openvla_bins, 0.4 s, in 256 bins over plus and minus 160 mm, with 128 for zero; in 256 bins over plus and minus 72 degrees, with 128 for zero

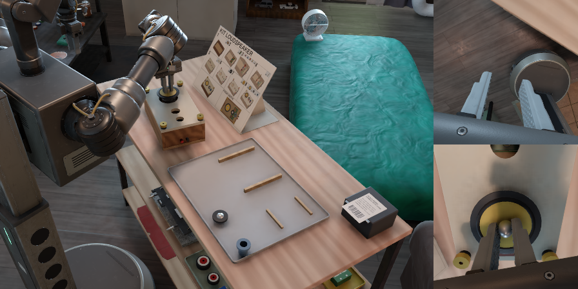R -191 -218 1750, -1 77 64, -83 35 -43, 17. L -562 -377 1763, -1 77 64, 72 45 -53, 36. Base. Camera 1892, 1 -77 -64

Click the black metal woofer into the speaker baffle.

128 140 138 128 128 128 0 128 128 128 128 128 128 84 128 128 128
